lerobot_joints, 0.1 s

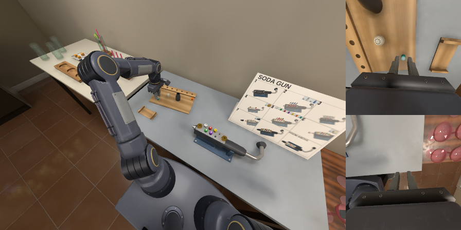R joints -11 -15 -33 108 -27 78 -17, 267 -420 182, 0 0 -100, -1 -100 0, 20. L joints 43 29 25 86 -34 64 -95, 460 438 43, 0 0 -100, -100 -3 0, 22. Torso joints 497. Base. Head 33 54. Camera 33 39 620, 49 31 -81, 54 -84 0
{"right_j1.pos": -11.4, "right_j2.pos": -15.2, "right_j3.pos": -32.9, "right_j4.pos": 108.0, "right_j5.pos": -27.5, "right_j6.pos": 78.4, "right_j7.pos": -16.7, "right_grip.pos": 18, "left_j1.pos": 42.8, "left_j2.pos": 29.3, "left_j3.pos": 25.1, "left_j4.pos": 86.1, "left_j5.pos": -34.4, "left_j6.pos": 63.7, "left_j7.pos": -95.0, "left_grip.pos": 20, "t1.pos": 496.5, "forward.pos": 0.0, "left.pos": 0.0, "turn_left.pos": 0.0, "pan.pos": 32.5, "tilt.pos": 54.3}

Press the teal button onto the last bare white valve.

{"right_j1.pos": -11.4, "right_j2.pos": -15.2, "right_j3.pos": -32.9, "right_j4.pos": 108.0, "right_j5.pos": -27.5, "right_j6.pos": 78.4, "right_j7.pos": -16.7, "right_grip.pos": 18, "left_j1.pos": 42.8, "left_j2.pos": 29.5, "left_j3.pos": 25.0, "left_j4.pos": 86.2, "left_j5.pos": -34.5, "left_j6.pos": 63.4, "left_j7.pos": -94.9, "left_grip.pos": 20, "t1.pos": 496.5, "forward.pos": -0.2, "left.pos": 0.0, "turn_left.pos": 0.0, "pan.pos": 32.5, "tilt.pos": 54.3}
